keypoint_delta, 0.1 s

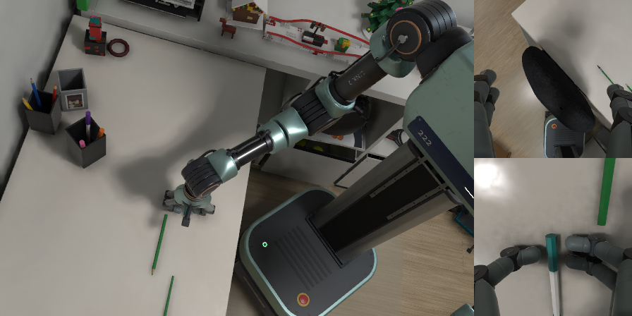R 164 1267 414, 0 100 0, -99 0 17, 25, tips 0 -22 130, 12 20 131, -12 20 131. L 315 872 -127, -34 93 -13, -57 -9 82, 126, tips 0 75 145, 12 -74 147, -12 -74 147. Camera 1266, 21 89 41, 97 -23 0

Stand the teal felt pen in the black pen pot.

R500500500492499502510500499t500505500i500495500m500495500 L499500500
